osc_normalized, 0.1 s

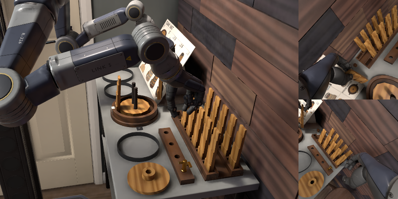R 398 -371 274, 0 0 -100, 94 34 0, 26, tips 15 26 124, 24 67 125, 6 67 125, -10 40 66, -21 39 59. L 477 77 202, 1 0 -100, -94 33 -1, 4, tips 14 -35 124, 24 -54 126, 6 -55 125, -10 -43 56, -22 -41 51. Base. Camera 149 -1027 703, 21 84 -50, 97 -23 3

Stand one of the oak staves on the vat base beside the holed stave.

[0.000, 0.000, 0.000, 0.000, 0.000, 0.000, 0.47, 0.000, 0.000, 0.000, 0.000, 0.000, 0.000, 0.000, 0.000, 0.000, 0.000, 0.000, 0.000, 0.000, 0.000, 0.000, -0.127, 0.072, -0.003, 0.000, -0.006, -0.072, 1.00, 0.000, 0.000, 0.000, 0.000, 0.000, 0.000, 0.000, 0.000, 0.000, 0.000, 0.000, 0.000, 0.000, 0.000, 0.000, 0.000, 0.000, 0.000]
